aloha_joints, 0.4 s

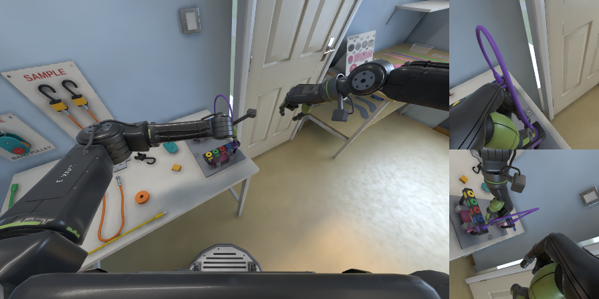R joints 128 58 -130 104 113 -33 -32, 533 -230 1057, 32 -4 -95, 47 87 12, 16, tips 15 25 124, 15 68 126, 7 43 74, -9 40 66, -21 38 59. L joints 78 16 -91 92 36 -72 111, 565 -44 916, 14 -36 -92, -95 -31 -2, 0, tips 16 -35 124, 16 -56 126, 7 -45 63, -10 -42 56, -22 -42 51. Torso joints 421. Base. Head 0 50. Camera 100 -2 1385, 64 0 -77, 0 -100 0
[1.362, 0.280, -1.595, 1.602, 0.625, -1.251, 1.934, 0.00, 0.016, -0.035, 0.124, 0.016, -0.056, 0.126, 0.007, -0.045, 0.063, -0.010, -0.042, 0.056, -0.022, -0.042, 0.051, 2.234, 1.013, -2.260, 1.817, 1.974, -0.581, -0.561, 0.16, 0.015, 0.025, 0.124, 0.015, 0.068, 0.126, 0.007, 0.043, 0.074, -0.009, 0.040, 0.066, -0.021, 0.038, 0.059, 0.421, 0.000, 0.000, 0.000, 0.001, 0.872]

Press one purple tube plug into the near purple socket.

[1.368, 0.281, -1.590, 1.614, 0.629, -1.267, 1.933, 0.00, 0.019, -0.070, 0.107, 0.023, -0.022, 0.107, 0.007, -0.045, 0.063, -0.011, -0.042, 0.057, -0.021, -0.041, 0.051, 2.242, 1.017, -2.264, 1.827, 1.967, -0.581, -0.553, 0.16, 0.016, 0.025, 0.124, 0.015, 0.068, 0.126, 0.007, 0.043, 0.074, -0.010, 0.040, 0.065, -0.021, 0.039, 0.058, 0.421, 0.000, 0.000, 0.000, 0.002, 0.872]
